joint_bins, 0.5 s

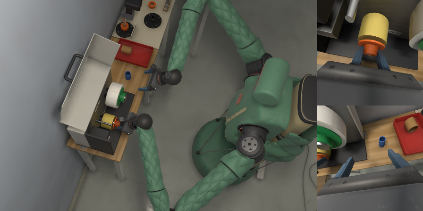R joints 126 28 -115 127 -118 76 108, 696 -12 136, 74 -4 -67, -6 -100 0, 100. L joints 67 54 -58 124 -131 86 57, 771 242 62, 67 -3 -74, -5 -100 0, 37. Torso joints 470. Base. Camera 538 778 1768, 3 -38 -93, -97 -22 6

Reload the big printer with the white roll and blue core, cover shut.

116 86 137 101 134 134 143 231 124 152 136 148 144 117 119 62 129 128 128 128
